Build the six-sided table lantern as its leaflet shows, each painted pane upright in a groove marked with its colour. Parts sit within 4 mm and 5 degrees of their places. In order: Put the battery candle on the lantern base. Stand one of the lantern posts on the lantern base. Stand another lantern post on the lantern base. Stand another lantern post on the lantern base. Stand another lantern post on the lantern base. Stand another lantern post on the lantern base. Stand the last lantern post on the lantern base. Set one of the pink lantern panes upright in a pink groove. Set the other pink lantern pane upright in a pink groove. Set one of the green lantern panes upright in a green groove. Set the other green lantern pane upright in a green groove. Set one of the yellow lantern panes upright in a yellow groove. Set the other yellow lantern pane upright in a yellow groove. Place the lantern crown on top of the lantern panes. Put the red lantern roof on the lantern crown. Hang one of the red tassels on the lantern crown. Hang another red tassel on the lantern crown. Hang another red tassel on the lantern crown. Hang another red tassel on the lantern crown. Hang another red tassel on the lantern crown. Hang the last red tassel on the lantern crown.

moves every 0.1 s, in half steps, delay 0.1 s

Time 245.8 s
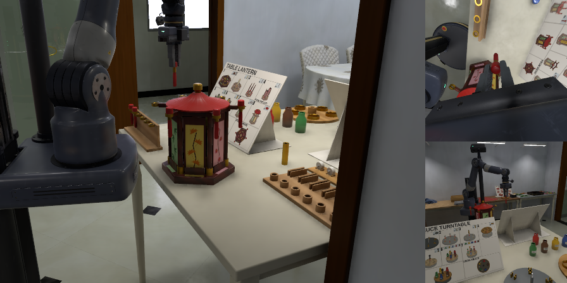C519 R469546578500600500553500585019e439460504

R584472438500494500500
R584476438
R586480438500496498500
R586486438500494498500
R579496441500494500500
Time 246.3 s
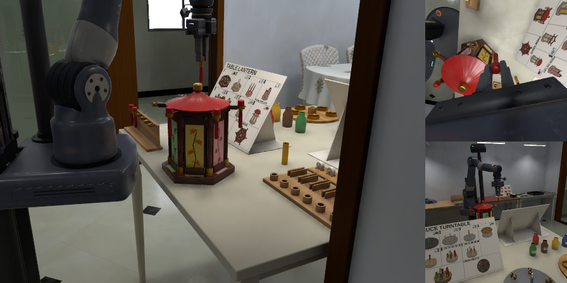C519 R493539561500600501549500587019e445457494

R570506449500496500500
R550522462
R528532477500498498500
R510530490
R501522496
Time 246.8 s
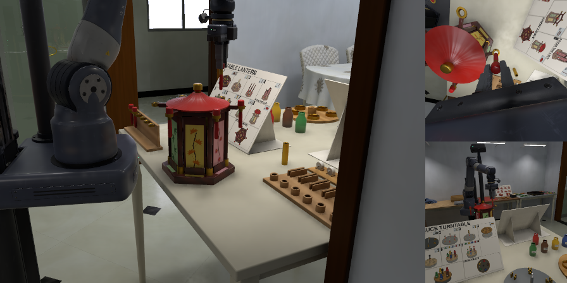C519 R507545551500600500546500589019e452459492

R500510498
R500502498
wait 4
R497498496
hold
hold
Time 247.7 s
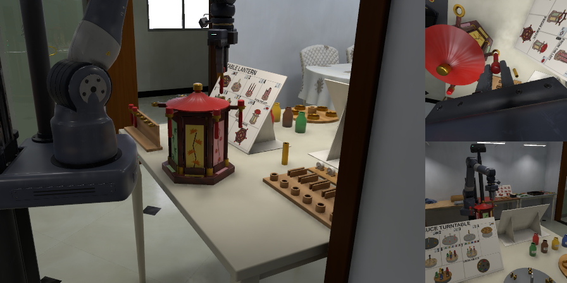C519 R507547551500600501547499589019e452459492

hold
R500504498
R502508498
R502510498
R499512496
R499518496
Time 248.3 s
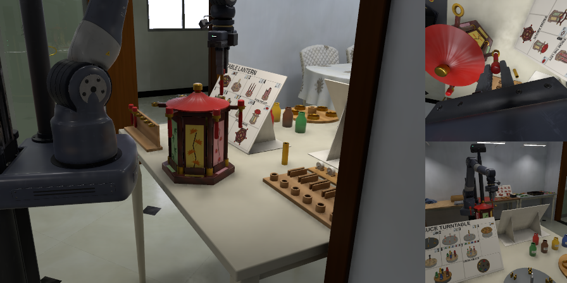C519 R507548551500600501546499589019e452459493

R500524498
R500532498
R500536498
R500538498
R500540498
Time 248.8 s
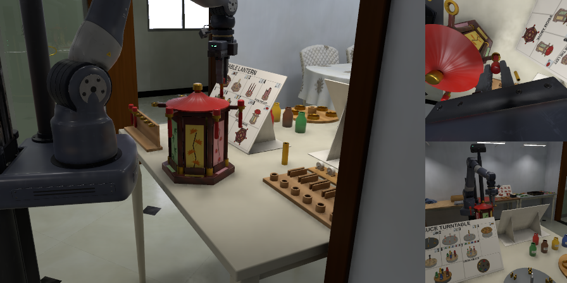C519 R507557551500600500547500589019e455461496

R497534496
R497528496
R500518498
R500512498
R500504498
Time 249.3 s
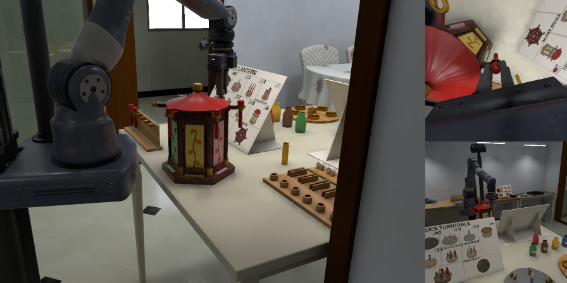C519 R507565551500600500547500589019e457463498

hold
hold
R500498498500500500516
hold
hold
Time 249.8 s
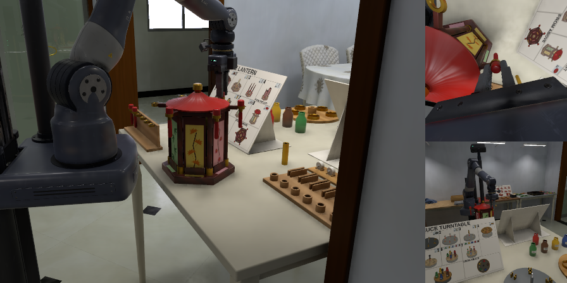C519 R507566551500600500547500589030e457463498

hold
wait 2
R497488496
R498474498
R494464501
R485462509
